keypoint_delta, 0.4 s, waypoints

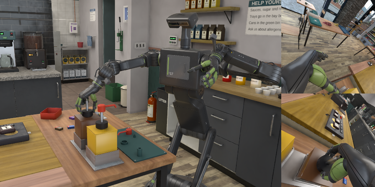R -271 428 1315, 0 100 -1, -92 -1 -38, 48, tips 15 15 124, 24 78 125, 7 78 125, -9 41 57, -21 41 52. L 253 200 1148, -86 45 -25, -37 -21 91, 96, tips 15 12 123, 21 -106 124, 4 -106 125, -13 -107 122, -28 -104 102. Base. Camera 613, 1 24 97, 100 -2 0

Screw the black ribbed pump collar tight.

R500501499488500456514502547t503530493i498484498m499484496r499501499l500500500 L501500499499500501499500501 B500500500
